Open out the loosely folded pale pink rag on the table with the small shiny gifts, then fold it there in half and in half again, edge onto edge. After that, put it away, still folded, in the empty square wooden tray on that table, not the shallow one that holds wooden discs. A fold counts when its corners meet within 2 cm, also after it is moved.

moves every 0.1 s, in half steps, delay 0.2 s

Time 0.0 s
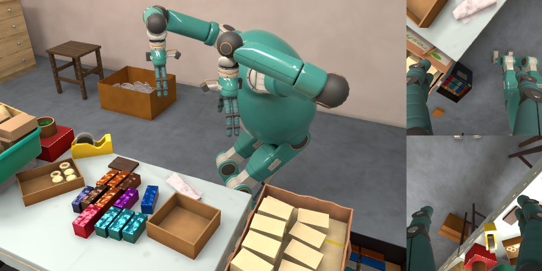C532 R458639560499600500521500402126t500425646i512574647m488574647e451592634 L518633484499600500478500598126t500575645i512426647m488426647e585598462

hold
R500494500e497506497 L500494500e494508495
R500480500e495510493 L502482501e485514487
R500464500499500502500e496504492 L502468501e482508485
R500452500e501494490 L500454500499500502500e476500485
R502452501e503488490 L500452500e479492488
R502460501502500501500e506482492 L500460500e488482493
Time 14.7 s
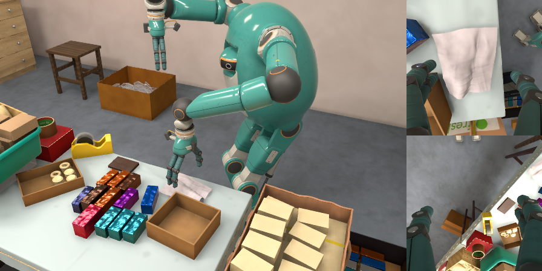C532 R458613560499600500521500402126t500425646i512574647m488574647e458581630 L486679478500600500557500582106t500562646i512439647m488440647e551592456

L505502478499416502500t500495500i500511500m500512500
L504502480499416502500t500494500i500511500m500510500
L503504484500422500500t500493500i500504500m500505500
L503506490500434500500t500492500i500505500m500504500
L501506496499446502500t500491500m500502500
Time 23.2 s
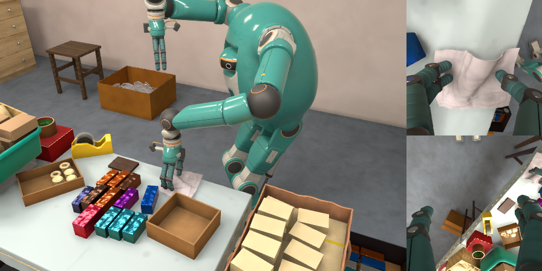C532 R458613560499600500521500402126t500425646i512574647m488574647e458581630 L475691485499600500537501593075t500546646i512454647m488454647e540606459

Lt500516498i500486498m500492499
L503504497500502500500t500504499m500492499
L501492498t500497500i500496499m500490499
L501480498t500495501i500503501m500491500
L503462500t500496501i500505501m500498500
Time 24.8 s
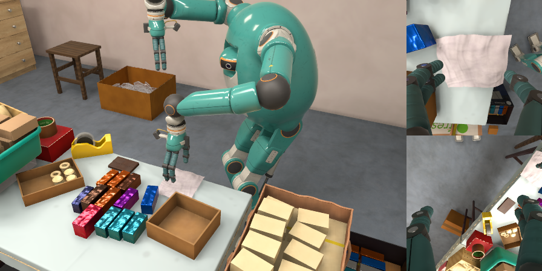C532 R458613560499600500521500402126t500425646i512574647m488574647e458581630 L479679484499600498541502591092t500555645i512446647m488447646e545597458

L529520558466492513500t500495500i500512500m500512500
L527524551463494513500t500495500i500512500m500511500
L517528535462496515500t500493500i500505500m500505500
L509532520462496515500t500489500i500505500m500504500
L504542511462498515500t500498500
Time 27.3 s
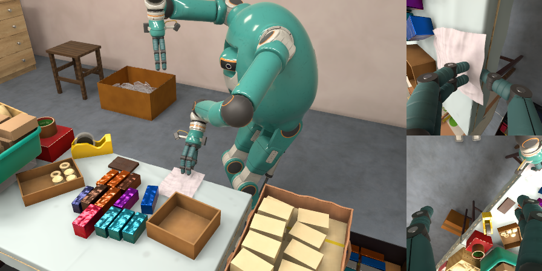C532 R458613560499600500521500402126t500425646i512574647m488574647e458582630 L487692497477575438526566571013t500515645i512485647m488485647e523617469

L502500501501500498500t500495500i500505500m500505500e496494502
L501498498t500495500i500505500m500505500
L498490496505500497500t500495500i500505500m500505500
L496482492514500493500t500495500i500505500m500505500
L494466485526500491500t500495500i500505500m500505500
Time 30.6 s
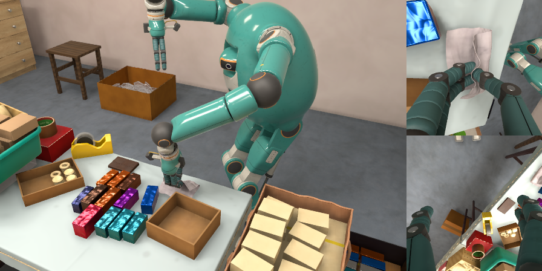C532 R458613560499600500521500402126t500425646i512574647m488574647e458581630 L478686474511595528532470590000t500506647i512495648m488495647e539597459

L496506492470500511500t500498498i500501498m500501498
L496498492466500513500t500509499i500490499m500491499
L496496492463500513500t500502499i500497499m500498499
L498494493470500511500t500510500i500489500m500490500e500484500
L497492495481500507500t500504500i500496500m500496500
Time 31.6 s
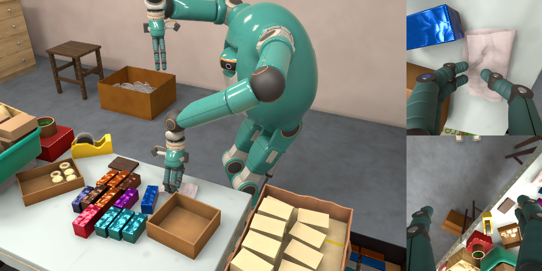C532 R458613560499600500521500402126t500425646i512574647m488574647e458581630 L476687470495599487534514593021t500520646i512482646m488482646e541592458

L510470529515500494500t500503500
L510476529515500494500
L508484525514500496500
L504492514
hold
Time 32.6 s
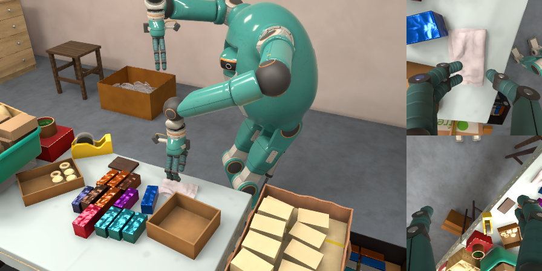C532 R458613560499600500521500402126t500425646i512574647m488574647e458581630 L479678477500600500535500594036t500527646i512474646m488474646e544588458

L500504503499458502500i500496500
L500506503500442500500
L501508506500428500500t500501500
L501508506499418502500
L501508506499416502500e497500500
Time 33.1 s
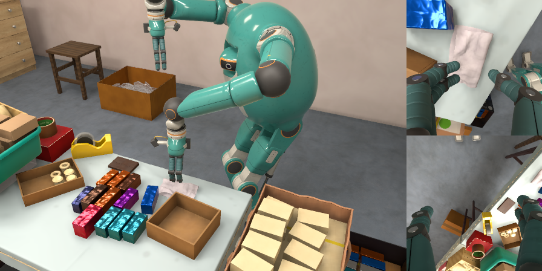C532 R458613560499600500521500402126t500425646i512574647m488574647e458581630 L479679478500600500505500600044t500531646i512470646m488470646e544589458

L499510504499416502500e497498500
L499510504499424502500
L500510503499434502500
L502512501500444500500
L500514500502450501500
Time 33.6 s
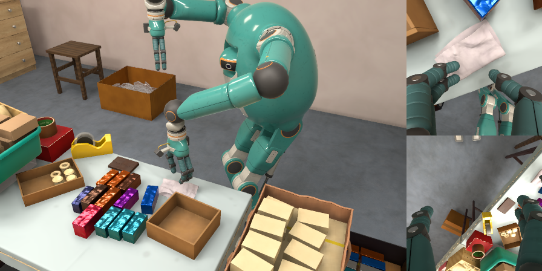C532 R458613560499600500521500402126t500425646i512574647m488574647e458581630 L479682479500600499431501572045t500532646i512469646m488469646e543590458

L498516499499454502500
L500516500499460502500
L500514500500470500500
L500510500500480500500
L500506500500490500500
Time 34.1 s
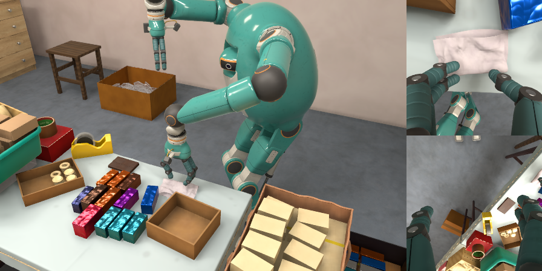C532 R458613560499600500521500402126t500425646i512574647m488574647e458581630 L479686479500600500407500536045t500532646i512469646m488469646e542592458

hold
hold
L500500500500500500500
hold
L501512498
L500522497
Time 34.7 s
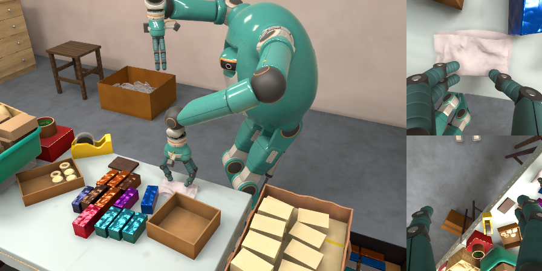C532 R458613560499600500521500402126t500425646i512574647m488574647e458581630 L479687479500600500404500529045t500532646i512469646m488469646e542593458

L500522497
L500514497
L500508500
hold
hold
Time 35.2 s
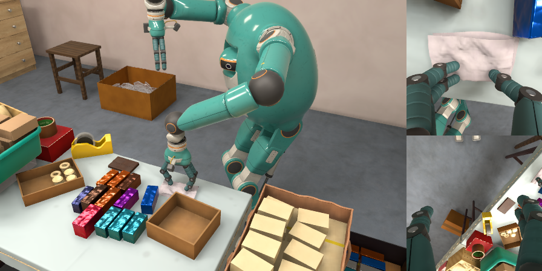C532 R458613560499600500521500402126t500425646i512574647m488574647e458581630 L479691479500600500404500530045t500531646i512469646m488469646e541595458

hold
L502504501m500500501
L503506503500502500500
L514508512500516497500
L525508523500530497500
L530508530501536498500
L530508530501540498500
L522508518501550496500m500498500
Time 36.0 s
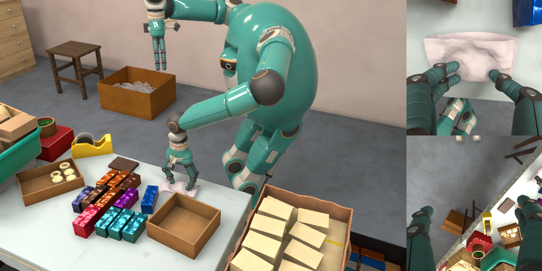C532 R458613560499600500521500402126t500425646i512574647m488574647e458582630 L482691482500600499410500543045t500532645i512469646m488471647e542594458

L512508507501562496500
L506508502501574496500m500497500
L506508502500582497500
L506508502500586497500
L504508501501588496500
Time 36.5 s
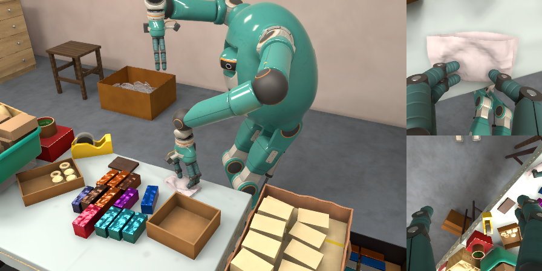C532 R458613560499600500521500402126t500425646i512574647m488574647e458582630 L485691485500600500445500584045t500531645i512469646m488470646e543594458

L506508499501588496500t500502501m500499501
L506508499500586497500
L506508499500578497500
L503506500500568497500
L503496500500542497500
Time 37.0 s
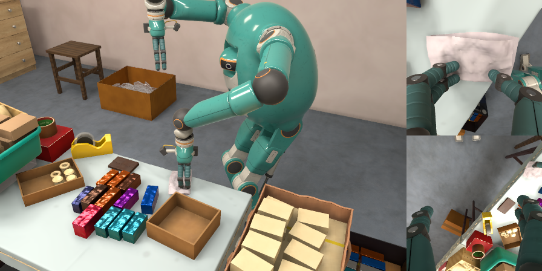C532 R458613560499600500521500402126t500425646i512574647m488574647e458582630 L485691485500600500513500599045t500531645i512469646m488469647e543594458

L503486500498516499500
L500464500
L498446499t500499499m500501499
L498444499
L500456500
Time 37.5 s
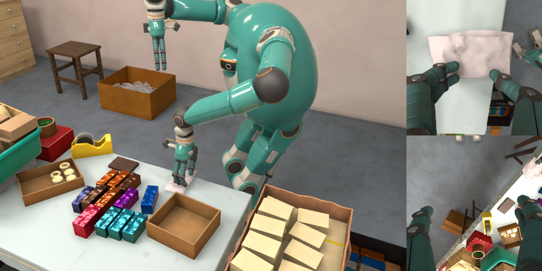C532 R458613560499600500521500402126t500425646i512574647m488574647e458581630 L485687485500600499544500590047t500533646i512469646m488469647e544592458

L499476502
hold
hold
L501506514495498503500
L502510533485494508500
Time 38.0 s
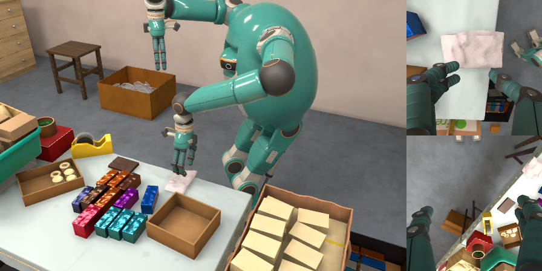C532 R458613560499600500521500402126t500425646i512574647m488574647e458581630 L485678485500600499544501590045t500531645i512469646m488470646e547587457

L505518551473492511500
L506524562464490515500
L504528558459492518500
L503532544456494518500
L501542527455496520500
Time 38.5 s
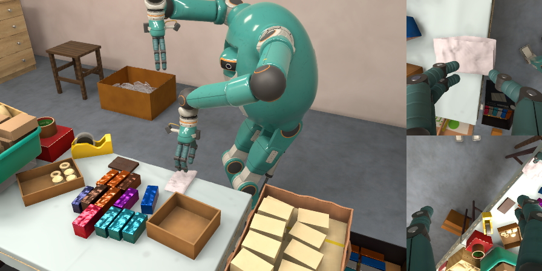C532 R458613560499600500521500402126t500425646i512574647m488574647e458581630 L486682494493598481539520590045t500531645i512469646m488470646e540593459

L501550511455498520500
L499542502463500516500
L497526495475500511500
L494514482485500506500
L492506475490500502500t500497500i500504500m500504500
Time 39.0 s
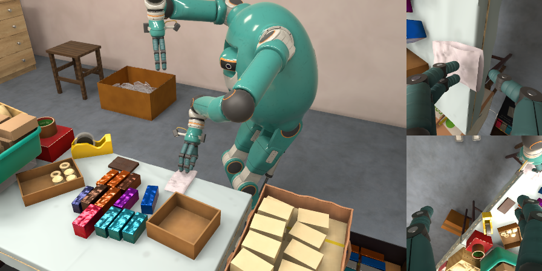C532 R458613560499600500521500402126t500425646i512574647m488574647e458581630 L486693499478579443528561574045t500531645i512469646m488470646e523616469

L494500485t500496500i500505500
L500496500t500492500i500508500m500508500
L504494508t500499500i500501500m500501500
L502494510t500496499i500503499m500504499
L501496506t500496500i500505500m500504500
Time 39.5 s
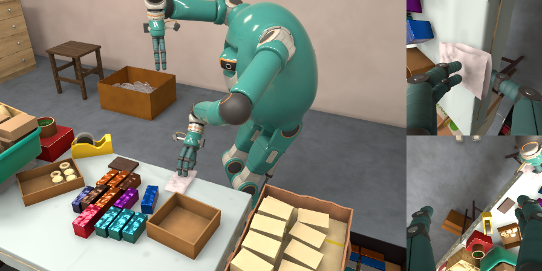C532 R458613560499600500521500402126t500425646i512574647m488574647e458581630 L485693496477576439527565571034t500526645i512475646m488475646e522616469

Li500504500
Lt500497501i500504501m500504501
Lt500499500i500501500m500501500
Lt500495499i500504499m500504499
Lt500498500i500502500m500502500
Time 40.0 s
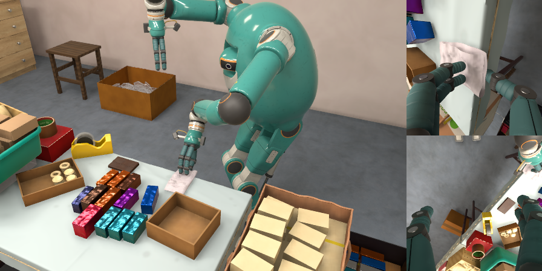C532 R458613560499600500521500402126t500425646i512574647m488574647e458581630 L485692497477576439527565571024t500521645i512480646m488480646e522616469

L503498503t500498500i500503500m500503500
L503496505t500497501i500504501m500504501
L503496505i500504500m500504500
L502496504t500496500i500505500m500505500
Lt500495500i500505500m500505500
Lt500495500i500505500m500505500
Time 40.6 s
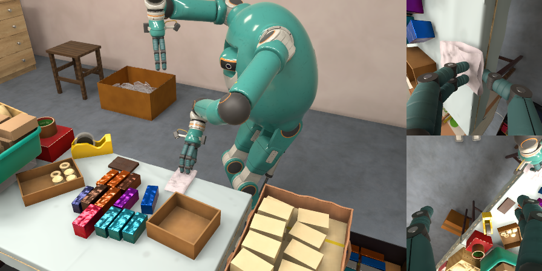C532 R458613560499600500521500402126t500425646i512574647m488574647e458581630 L486692498477576439527565571015t500517646i512485647m488485647e522616470

L500496497506500499500t500495500i500505500m500505500
L498488493511500496500t500495500i500505500m500505500
L495476488522500492500t500495500i500505500m500505500
L493468484531500487500t500495500i500505500m500505500
L493464481538500485500t500495500i500505500m500505500
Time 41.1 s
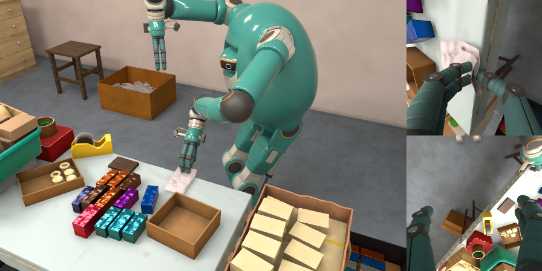C532 R458613560499600500521500402126t500425646i512574647m488574647e458581630 L485689497479581446529558576000t500509646i512493647m488493647e525611466

L494468479542500483500t500495500i500506500m500506500
L491474477542500483500t500497499i500502499m500503499
L491480477542500483500t500493497i500506497m500506497
L492484475542500483500t500490496i500508497m500508497
L492486472542500483500i500508497m500508497
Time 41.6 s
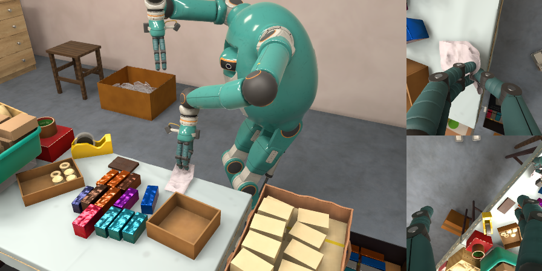C532 R458613560499600500521500402126t500425646i512574647m488574647e458581630 L484682493493598480535521591000t500507647i512495648m488495648e539594459

L490492471542500483500t500491496
L489500470541500485500
L488504464540500486500
L488506461538500485500e481514505
L488506467531500487500e478520505
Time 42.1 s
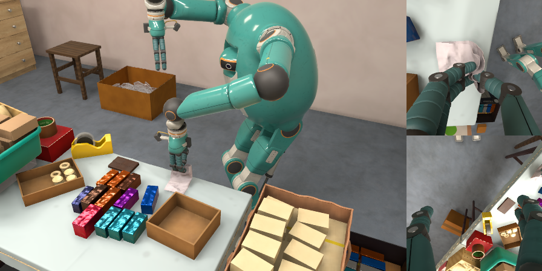C532 R458613560499600500521500402126t500425646i512574647m488574647e458581630 L481680485507598519535480591000t500507647i512495648m488495648e543592458

L489504478522500492500
L496504489511500496500
hold
hold
hold
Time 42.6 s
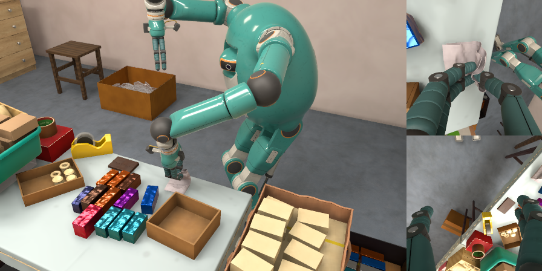C532 R458613560499600500521500402126t500425646i512574647m488574647e457582630 L478680480513593536533462586000t500507647i512495648m488495648e539596459

hold
L501500498
L503500497
hold
hold
hold
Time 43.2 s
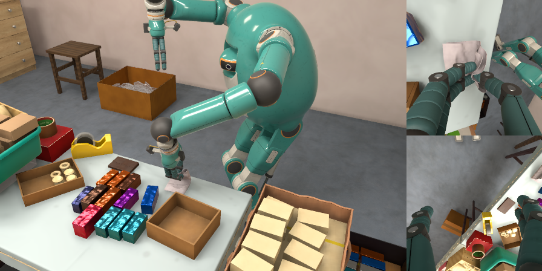C532 R458613560499600500521500402126t500425646i512574647m488574647e457582630 L479681480513593535533462586000t500507647i512495648m488495648e539595459

L498510496497500500500
L497520495494500501500
L494530492490500502500
L491534490485500506500
L491532490484502507500
L492526491481502507500i500507497
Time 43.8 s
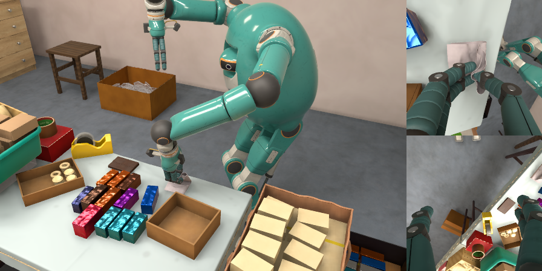C532 R458613560499600500521500402126t500425646i512574647m488574647e457582630 L478686478512595530534468588000t500507647i512495648m488495648e538598459

L493516489477500509500t500495497i500504497m500504497
L495504491474500509500t500498498i500501498m500501498
L496498489470500511500t500508499i500490499m500491499
L496498492470500511500t500502499i500497499m500497499
L497496495477500509500t500510500i500489500m500490500
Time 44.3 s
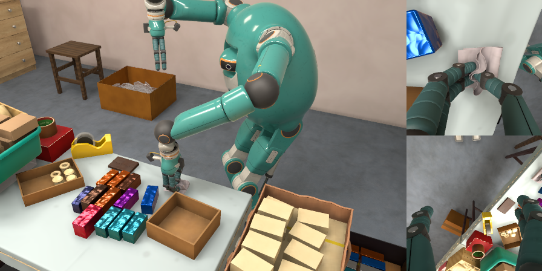C532 R458613560499600500521500402126t500425646i512574647m488574647e457582630 L476690475505599512536487592000t500507646i512495647m488495647e538597459

L497492495484500507500t500504500i500496500m500496500
L498484493t500511500i500489500m500489500
L498476496t500503500i500497500m500496500
L500472503t500510500i500490500m500489500
L504472511503500500500t500508500i500492500
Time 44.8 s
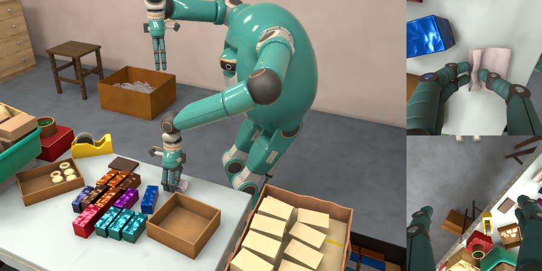C532 R458613560499600500521500402126t500425646i512574647m488574647e457582629 L475688473498600493536507593015t500517646i512485646m488485647e540594459

L509470526507500498500
L513470537508500496500
L515476538508500496500
L511484530507500498500
L506492518504500498500
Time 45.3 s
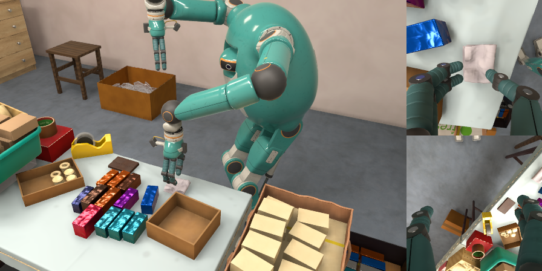C532 R458613560499600500521500402126t500425646i512574647m488574647e457582630 L477680479499600498536502593036t500527646i512474646m488474647e542590458

hold
hold
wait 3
L499500502
hold
hold
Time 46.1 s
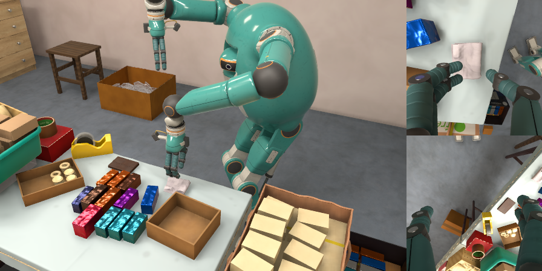C532 R458613560499600500521500402126t500425646i512574647m488574647e457582630 L478678482500600500536500593036t500527646i512474646m488474647e542589458

hold
L500510503500496500500
L502520507500494500500e493502502
L505530507500494500500
L503532505499494502500
L505538504
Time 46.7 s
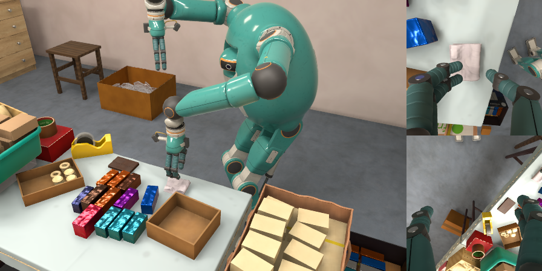C532 R458613560499600500521500402126t500425646i512574647m488574647e458581630 L479681483500600500534500594036t500527646i512474646m488474647e541590458

L500534500500498500500
L500530500
L500522500
L500512500
hold
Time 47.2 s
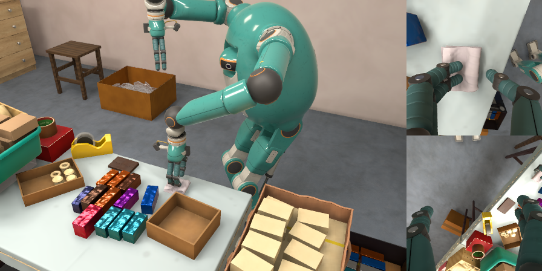C532 R458613560499600500521500402126t500425646i512574647m488574647e458581630 L479690484500600500531500595036t500527646i512474646m488474647e539595459

hold
hold
L503502500
L504502501500502500500m500499500
L508504509499506502500i500499501
L513504522499510502500
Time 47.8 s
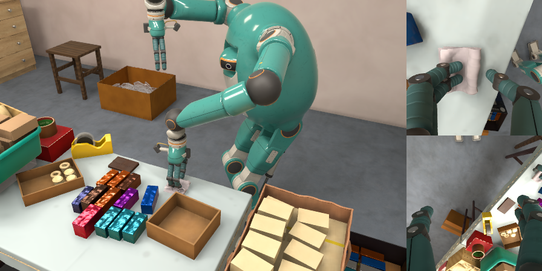C532 R458613560499600500521500402126t500425646i512574647m488574647e458581630 L479691484500600500531500595036t500527646i512474646m488474646e539595459

L518504531497512500500
L521506538494512501500i500502500
L519506539493510502500i500504500
L517508535491506505500m500501500
L516510534484502507500i500505499
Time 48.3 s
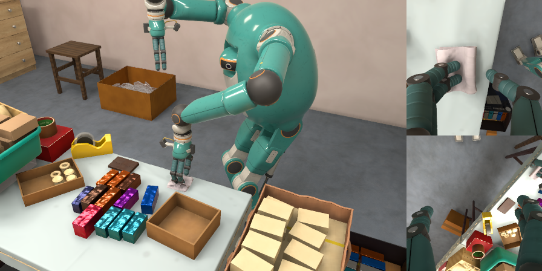C532 R458613560499600500521500402126t500425646i512574647m488574647e458582630 L483691491497600495540506591038t500527646i512471647m488473647e539595459

L514512533477500509500t500496500i500503499m500504500
L511512527471500513500t500495500m500505500
L509512520469500513500t500495500i500501500
L507512514469500513500t500495500i500501500m500506500
L504510511467502514500t500495500m500501500
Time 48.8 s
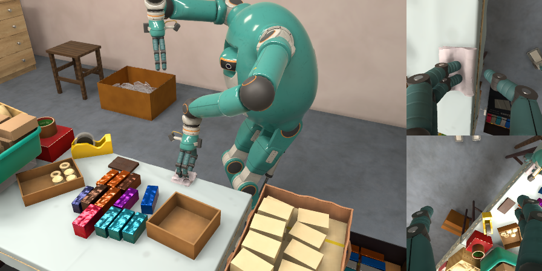C532 R458613560499600500521500402126t500425646i512574647m488574647e458582630 L486693497488596475539527588034t500523646i512472647m488474647e536600460

L504508511467502514500t500495500
L505506509469500516500t500495500m500501499
L504504508470500514500t500495500
L502504507475500511500t500495500
L500502503484500507500t500495500
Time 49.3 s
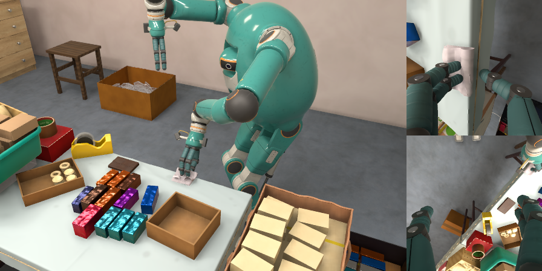C532 R458613560499600500521500402126t500425646i512574647m488574647e458581630 L487695499475581446533559573025t500515646i512472647m488475647e525615467

L500500500492500504500t500495500
L498498499496500502500t500495500
L498496499t500495500
L498496496499500502500t500495500
L498496493t500495500
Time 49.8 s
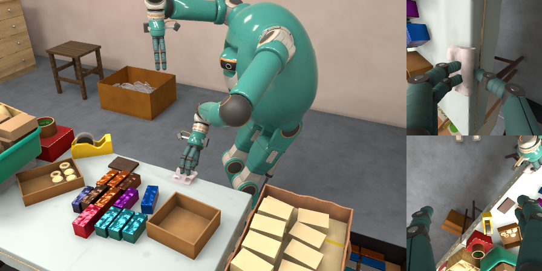C532 R458613560499600500521500402126t500425646i512574647m488574647e458581630 L487694499472575440531566568017t500508646i512472647m488475646e523618470

L497498495t500495500
L498498496t500497498i500504499m500503499
Lt500497498i500506499m500505499
Lt500497498
hold
